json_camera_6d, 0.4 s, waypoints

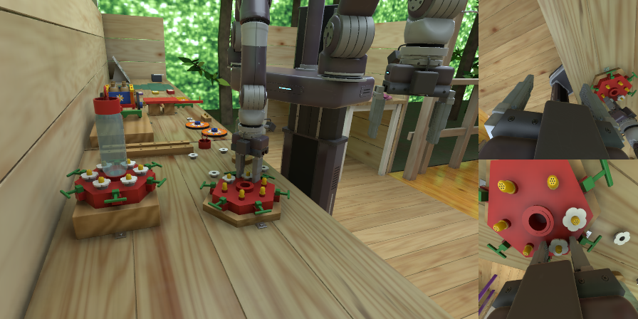R 25 46 827, -4 93 37, -84 -24 50, 44. L 308 -49 537, -4 93 36, -98 -11 18, 94. Base. Camera 405, 4 -93 -37
{"right": {"position": [0.025, 0.046, 0.827], "rotation": [-0.548, 0.286, -0.786, -0.835, -0.237, 0.496], "gripper": 0.044}, "left": {"position": [0.308, -0.049, 0.537], "rotation": [-0.210, 0.341, -0.916, -0.977, -0.113, 0.182], "gripper": 0.094}, "base": [0.000, 0.000, 0.000]}

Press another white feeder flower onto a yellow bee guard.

{"right": {"position": [0.026, 0.029, 0.820], "rotation": [-0.555, 0.289, -0.780, -0.831, -0.235, 0.504], "gripper": 0.044}, "left": {"position": [0.308, -0.049, 0.537], "rotation": [-0.210, 0.341, -0.916, -0.977, -0.112, 0.182], "gripper": 0.094}, "base": [0.001, 0.000, 0.000]}
